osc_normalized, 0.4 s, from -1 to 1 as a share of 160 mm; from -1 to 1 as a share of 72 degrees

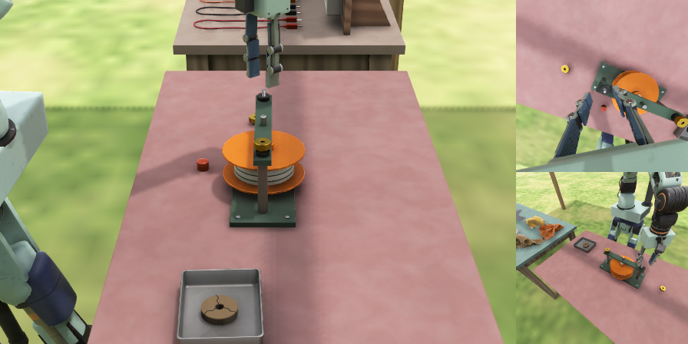R 458 371 185, 0 0 -100, 66 -75 0, 48. Base. Camera 570 -1074 805, -7 86 -50, 100 8 -1

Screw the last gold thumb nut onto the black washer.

[-0.050, 0.239, 0.023, 0.001, -0.001, 0.221, 0.29, 0.000, 0.000, 0.000]
